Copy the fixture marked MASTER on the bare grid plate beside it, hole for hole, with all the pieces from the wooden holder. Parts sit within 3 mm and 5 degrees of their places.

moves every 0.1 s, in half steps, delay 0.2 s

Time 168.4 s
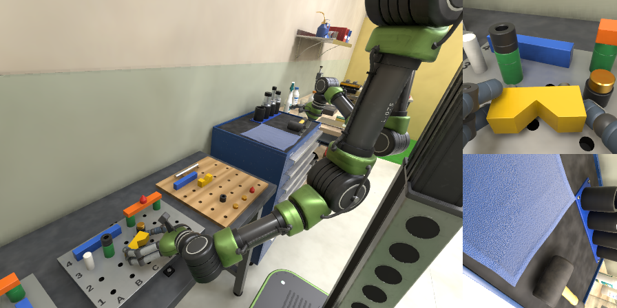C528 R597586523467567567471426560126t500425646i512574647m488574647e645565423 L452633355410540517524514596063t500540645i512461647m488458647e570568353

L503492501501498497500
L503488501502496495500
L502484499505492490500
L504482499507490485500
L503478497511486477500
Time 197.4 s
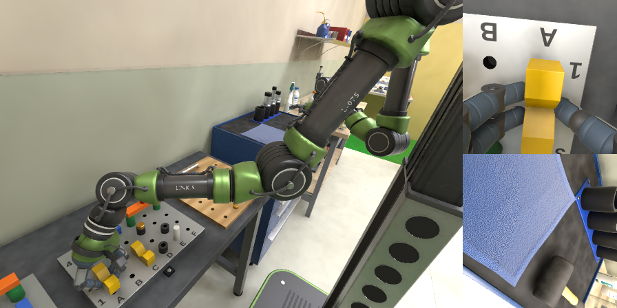C528 R597586523467567567471426560126t500425646i512574647m488574647e645565423 L442634329500600502444502417019t500519645i512483646m488483647e536560350

L503510501
hold
hold
hold
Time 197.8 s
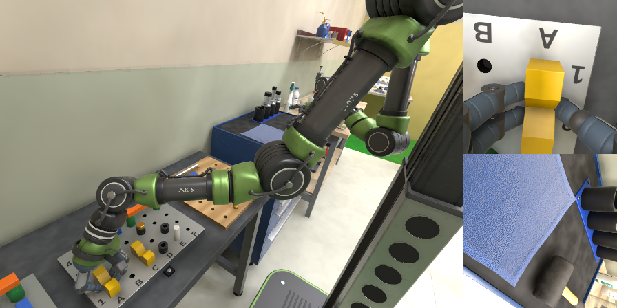C528 R597586523467567567471426560126t500425646i512574647m488574647e645565423 L442636329500600502444502417019t500519645i512483646m488483647e535560350

L503498501t500490496i500508497m500510496
L503496501t500496499i500503499m500503499
Lt500501500i500499500m500499500
L502492499t500502500i500498500m500498500
L504484499t500503500i500497500m500497500
L504470501t500503500i500496500m500496500
L505448502i500497500m500497500
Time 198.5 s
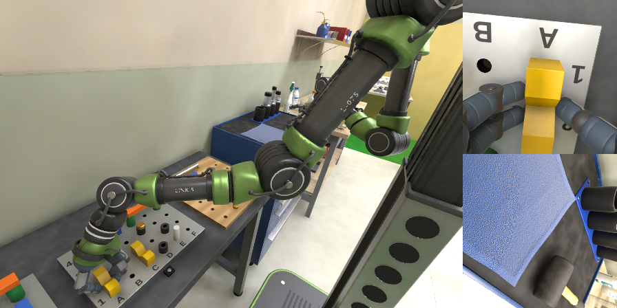C528 R597586523467567567471426560126t500425646i512574647m488574647e645565423 L442636329500600502444502417023t500521645i512481646m488481647e535560350

L506428511500504500500m500497500
L510420533500512500500t500501500i500499500
L517424560500524500500i500499500
L525442595500538500500
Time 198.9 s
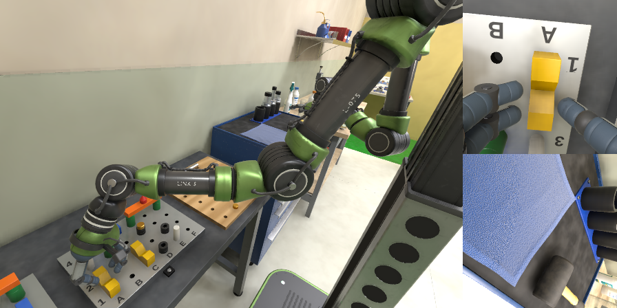C528 R597586523467567567471426560126t500425646i512574647m488574647e645565423 L442625331500600502442502418029t500524645i512478646m488477647e538561351

L534464626500548500500
L537482646500556500500
L541492655500560500500
L541496657500562500500
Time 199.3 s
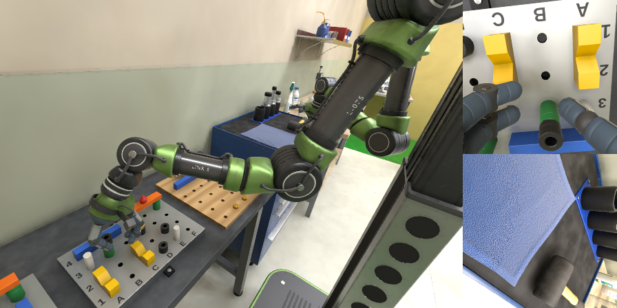C528 R597586523467567567471426560126t500425646i512574647m488574647e645565423 L446618347500600501426501432030t500524645i512477646m488476647e544563354

L541500657500562500500
L539500658500562500500
L540500660502562499500
L540498660503562501500
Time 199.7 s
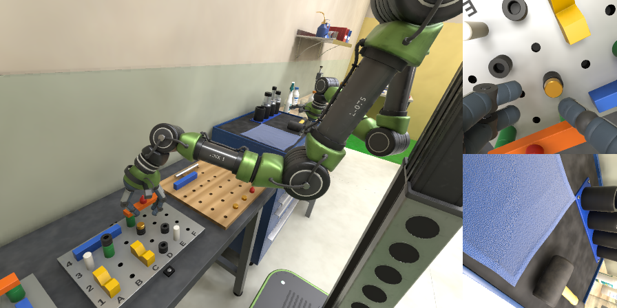C528 R597586523467567567471426560126t500425646i512574647m488574647e645565423 L453618374501600500407501463030t500524645i512477647m488476647e552565358

L540498660503562501500
L540500660503562501500
L539502658502562499500
L539510658500562500500
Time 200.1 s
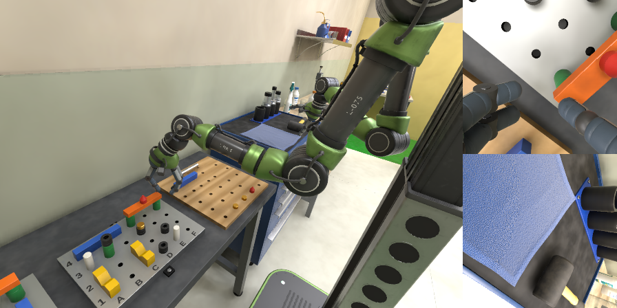C528 R597586523467567567471426560126t500425646i512574647m488574647e645565423 L460618401500600500400500499030t500524645i512477647m488476647e555566362

L541522655500560500500
L537536646503556501500
L533546628503550501500
L524544598503538501500
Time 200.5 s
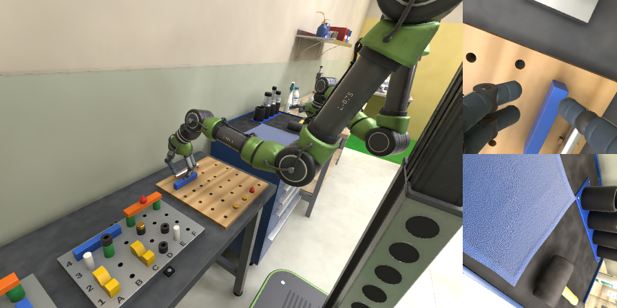C528 R597586523467567567471426560126t500425646i512574647m488574647e645565423 L467620428500600499406501535030t500524645i512477647m488476647e552564369

L515532565502526499500
L508520533
hold
L503502501
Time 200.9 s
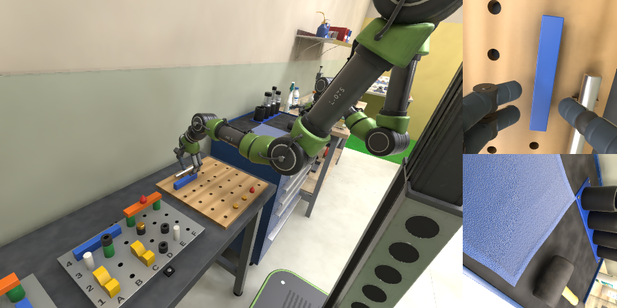C528 R597586524467567567471426560126t500425646i512574647m488574647e645565423 L471627444500600499416500555030t500524645i512477647m488476647e549562376

L502498499503500501500
hold
hold
hold
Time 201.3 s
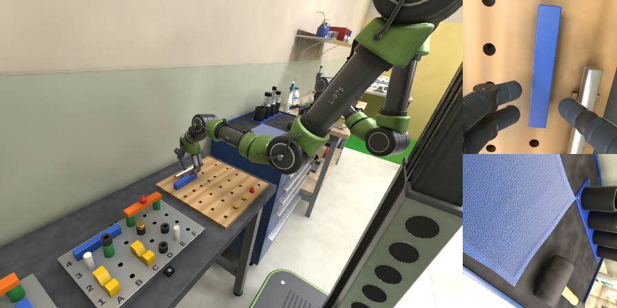C528 R597586523467567567471426560126t500425646i512574647m488574647e645564423 L471628445500600500417500556030t500524645i512477647m488476647e548561377

hold
hold
L501500496
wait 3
L499510498
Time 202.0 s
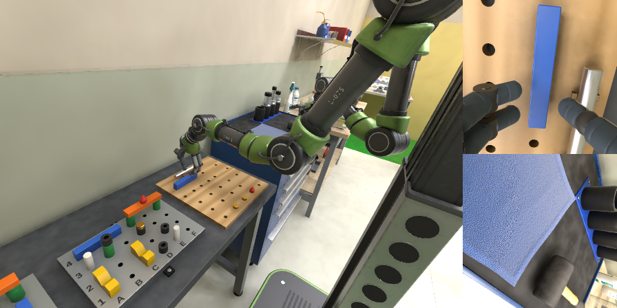C528 R597586523467567567471426560126t500425646i512574647m488574647e645565423 L471628445500600500417500556030t500524645i512477647m488476647e548562376

L499520496500502500500
L499532496
L501538497
L502536499
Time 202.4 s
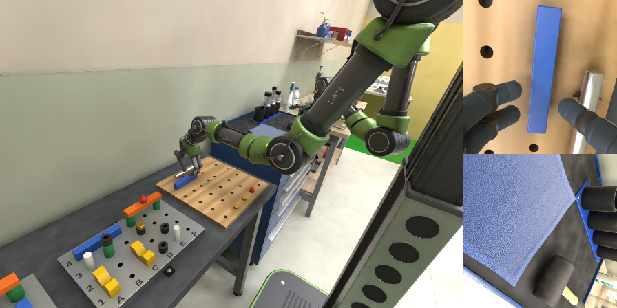C528 R597586523467567567471426560126t500425646i512574647m488574647e645565423 L471630445500600500417500556030t500524645i512477647m488476647e548561377

L502530499
hold
L501508497
hold
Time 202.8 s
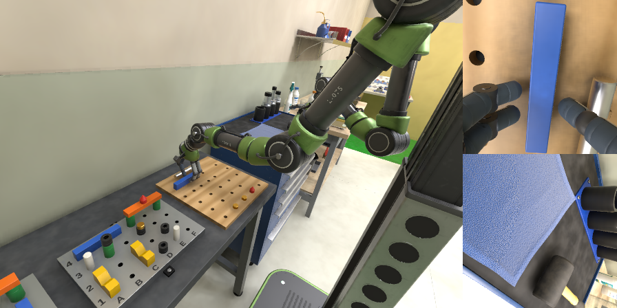C528 R597586523467567567471426560126t500425646i512574647m488574647e645565423 L471636445500600500417500556030t500524645i512477647m488476647e547561377

hold
hold
Lt500495500i500505500m500506500
hold
Lt500495500i500505500m500506500
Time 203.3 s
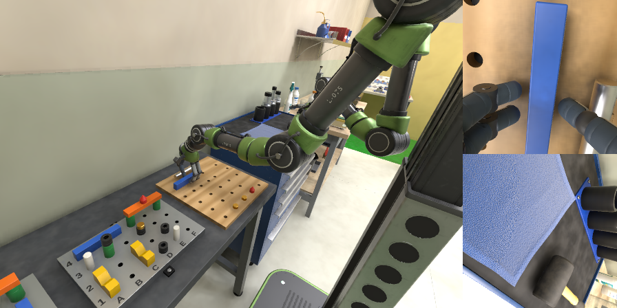C528 R597586523467567567471426560126t500425646i512574647m488574647e645565423 L471637445500600500417500556030t500524645i512477647m488476647e547561377

Lt500495500i500505500m500506500
Lt500495500i500505500m500506500
Lt500501500i500505500m500506500
Lt500497499i500502499m500503499
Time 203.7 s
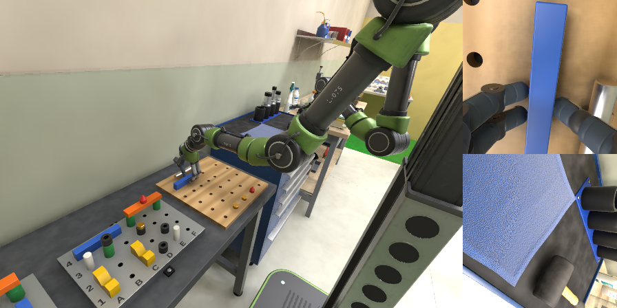C528 R597586523467567567471426560126t500425646i512574647m488574647e645565423 L471637445500600500417500556018t500518646i512483647m488483647e547561377

Lt500491497i500505498m500507497
Lt500484494i500508496m500510495
L502498499t500483493i500510496m500511495
Li500511496m500512495
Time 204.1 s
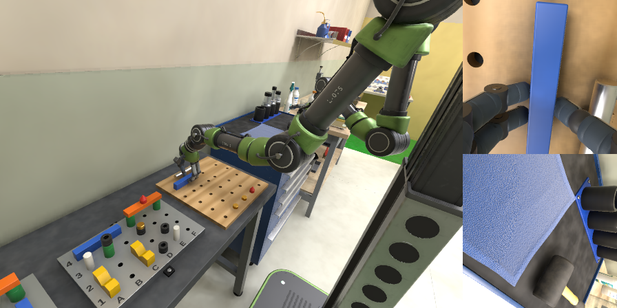C528 R597586523467567567471426560126t500425646i512574647m488574647e645565423 L471637445500600500417500556016t500518646i512485646m488485647e547561377

Lt500485494m500513495
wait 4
L500496500
hold
hold
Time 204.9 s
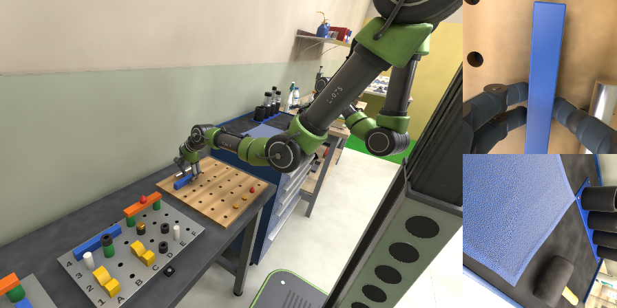C528 R597586523467567567471426560126t500425646i512574647m488574647e645565423 L471637445500600500417500556015t500516645i512484646m488485647e547561377

hold
L502486499
L502474499
L502454499
L503444497500498500500
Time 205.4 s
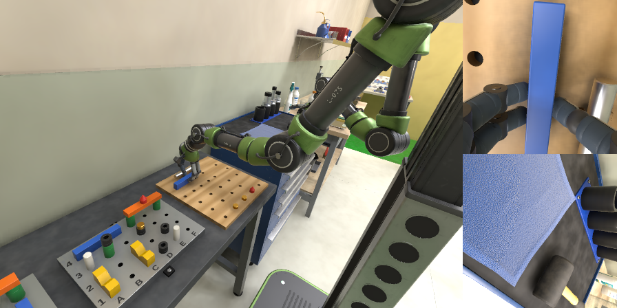C528 R597586523467567567471426560126t500425646i512574647m488574647e645565423 L471636445500600500417500556015t500516645i512484646m488485647e547561377

L502448487500490500500
L501464472500480500500
L499482445497460499500
L498492418497440499500
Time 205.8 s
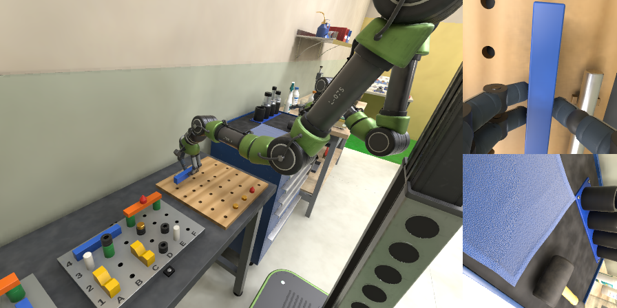C528 R597586523467567567471426560126t500425646i512574647m488574647e645564423 L471628444500600500416500554015t500516645i512484646m488485647e549562376

L498496393497418499500
L495498374497404499500
L495496366498398501500
L495498362496396499500
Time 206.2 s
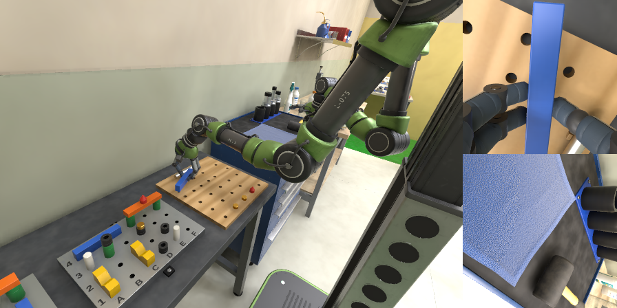C528 R597586523467567567471426560126t500425646i512574647m488574647e645565423 L470626430501600500402501520015t500516645i512484646m488485647e552564371

L497498361496394499500
L496498363497396499500
L497498374497402499500
L496498389497414497500
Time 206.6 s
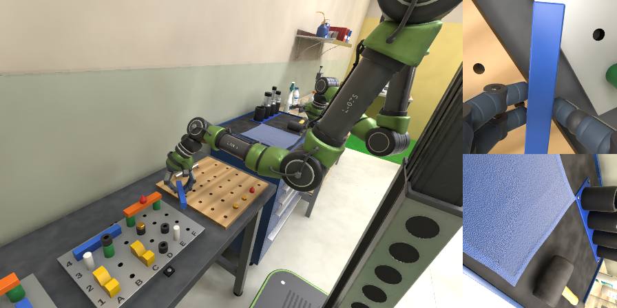C528 R597586523467567567471426560126t500425646i512574647m488574647e645565423 L469626407502600500409501459015t500516645i512484646m488485647e555565366

L498498416497434497500
L499498443497456499500
L499498468497476499500
hold
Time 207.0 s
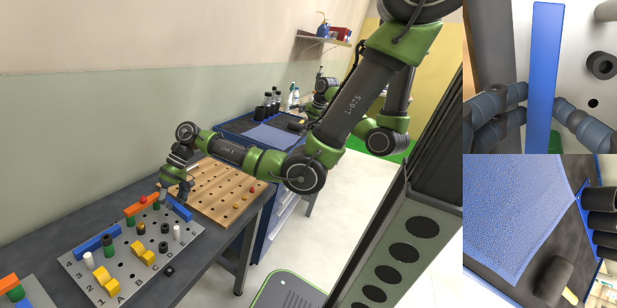C528 R597586523467567567471426560126t500425646i512574647m488574647e645565423 L468626389503600500438502421015t500516645i512484646m488485647e555565363

hold
hold
hold
hold
L504498501
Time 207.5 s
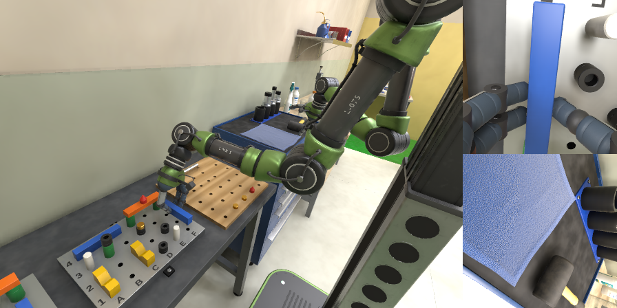C528 R597586523467567567471426560126t500425646i512574647m488574647e645565423 L468626386503600499444501417015t500516645i512484646m488485647e554565363

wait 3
L504504499
L506512498500502500500
L506518498
L504520499
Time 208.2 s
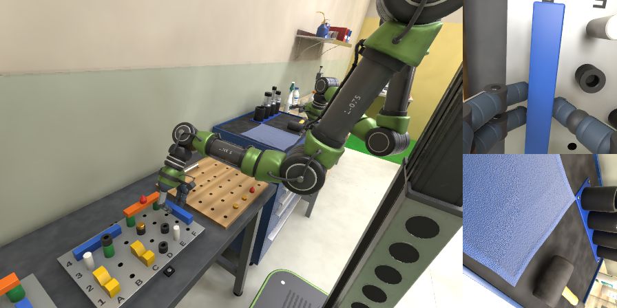C528 R597586523467567567471426560126t500425646i512574647m488574647e645565423 L468627386503600499444501417015t500516645i512484646m488485647e554565363

L502518499
L502518499
L500516500
L502514499
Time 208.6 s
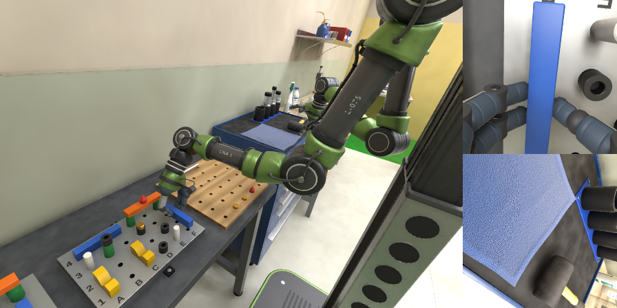C528 R597586523467567567471426560126t500425646i512574647m488574647e645565423 L469630386504600499443501418015t500516645i512484646m488485647e554565363

L502512499t500486495i500512495
L502512499
hold
hold
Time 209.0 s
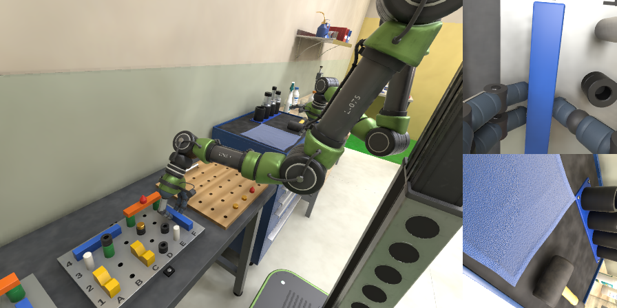C528 R597586523467567567471426560126t500425646i512574647m488574647e645565423 L469634386504600499443501418015t500516645i512484646m488485647e554565363

hold
Lt500489496i500509497m500510497
Lt500496499i500503499m500503499
L502496499t500501500i500499500m500499500
L502494499t500502500i500498500m500498500
L502486499t500503500i500497500m500497500
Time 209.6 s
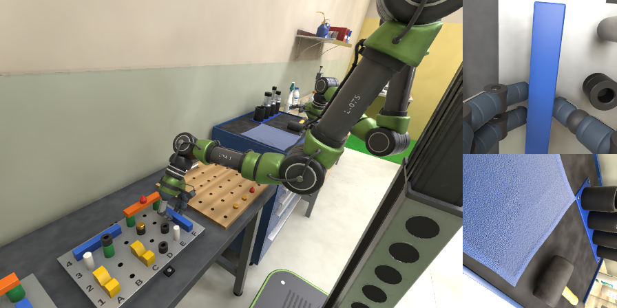C528 R597586523467567567471426560126t500425646i512574647m488574647e645565423 L469634386503600499443501418016t500517645i512484646m488484647e553565363

L504476501500502500500t500504500i500496500m500496500
L515466505500508500500t500504500m500495500
L529460515500516500500i500497500
L557468535501530502500
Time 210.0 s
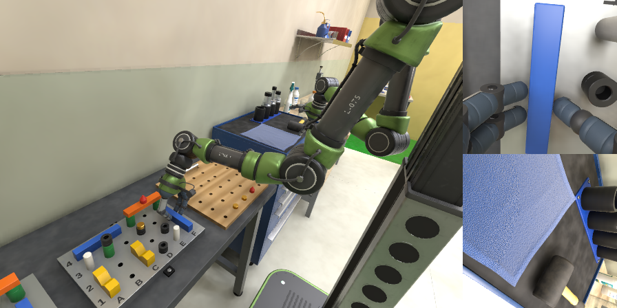C528 R597586523467567567471426560126t500425646i512574647m488574647e645565423 L469633386503600499443501418022t500520645i512481647m488481647e554565363

L585480553501546502500
L614492570501562502500
L630496579501574502500
L641498586503580501500
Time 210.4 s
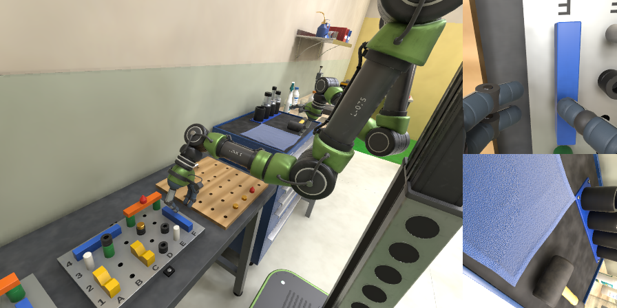C528 R597586523467567567471426560126t500425646i512574647m488574647e645565423 L479627393502600499428501431028t500523646i512478647m488478647e565567358

L644500587503582501500
L644502589504582501500
L642504587504580499500
L633510580504574499500
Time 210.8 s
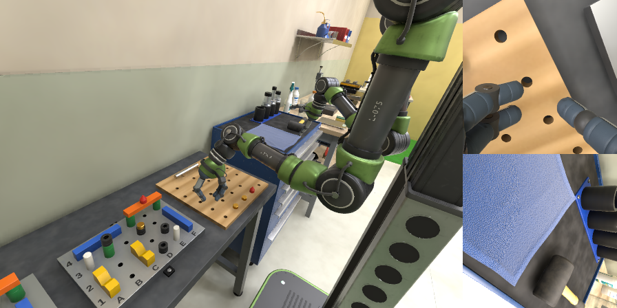C528 R597586523467567567471426560126t500425646i512574647m488574647e645565423 L500627405501600498406500465028t500523646i512478647m488478647e576568350

L617516571504566499500
L589518553504550499500
L560516538504534499500
L533510520502518499500
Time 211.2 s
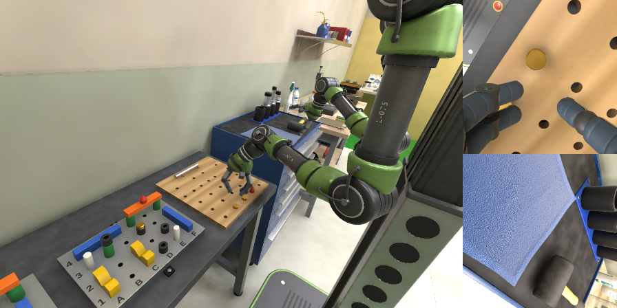C528 R597586523467567567471426560126t500425646i512574647m488574647e645565423 L522628419499600499400499509028t500523646i512478647m488478647e579567341

hold
hold
hold
hold
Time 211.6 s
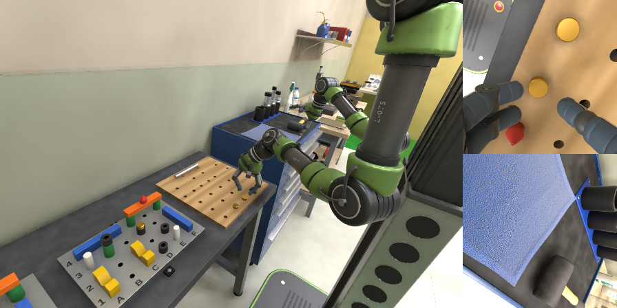C528 R597586523467567567471426560126t500425646i512574647m488574647e645565423 L530630424499600500403499524028t500523646i512478647m488478647e578566340

L501510497501500497500
L501522497
L501534497
L500538500
L500538500
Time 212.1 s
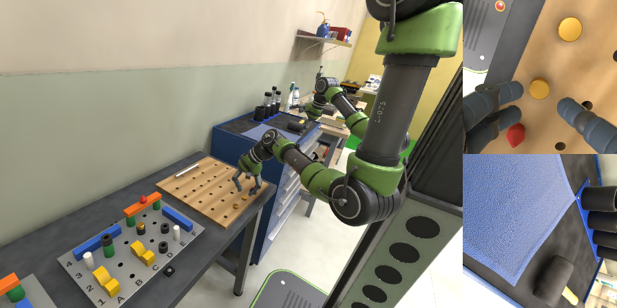C528 R597586523467567567471426560126t500425646i512574647m488574647e645565423 L530632424500600500403500525028t500523646i512478647m488478647e578566340

L500530500
L501518497
L501508497
hold
